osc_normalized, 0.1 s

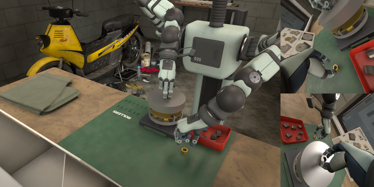R 505 5 134, 2 -2 -100, 91 42 1, 20, tips 12 23 104, 19 55 105, 5 56 105, -8 36 46. L 606 129 48, 0 0 -100, -43 91 0, 16, tips 13 -19 105, 13 -59 106, 6 -37 62, -9 -34 55. Base. Camera 1122 312 519, -72 -49 -49, -57 82 1

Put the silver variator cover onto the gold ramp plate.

[0.000, 0.003, -0.014, 0.000, 0.000, 0.000, 0.87, 0.000, 0.000, 0.000, 0.000, 0.000, 0.000, 0.000, 0.000, 0.000, 0.000, 0.000, 0.000, 0.000, 0.000, 0.000, 0.000, 0.000, 0.000, 0.59, 0.000, 0.000, 0.000, 0.000, 0.000, 0.000, 0.000, 0.000, 0.000, 0.000, 0.000, 0.000, 0.000, 0.000, 0.000]
